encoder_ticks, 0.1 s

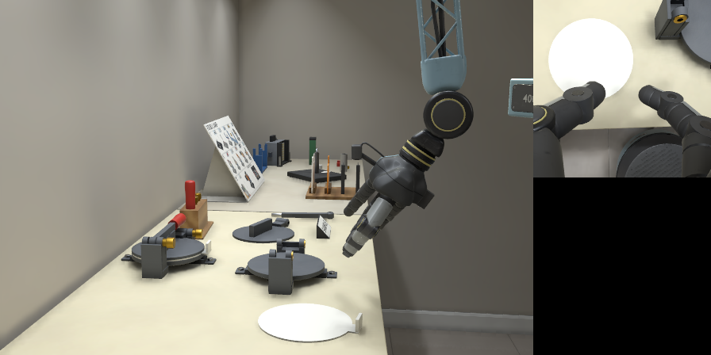R joints 0 49 10 135 43 -41 85, 600 -19 1039, 46 -30 -83, -55 -84 0, 35, tips 0 -30 176, 30 124 157, 0 28 178, -30 124 157. Torso joints 792. Camera 1141 933 1345, -36 -92 -17, -93 36 0
2052,2603,2157,3588,2537,1581,3019,35,0,-30,176,30,124,157,0,28,178,-30,124,157,792

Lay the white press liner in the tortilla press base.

1989,2666,2168,3513,2653,1583,3016,44,0,-34,176,30,125,157,0,31,178,-30,124,157,792
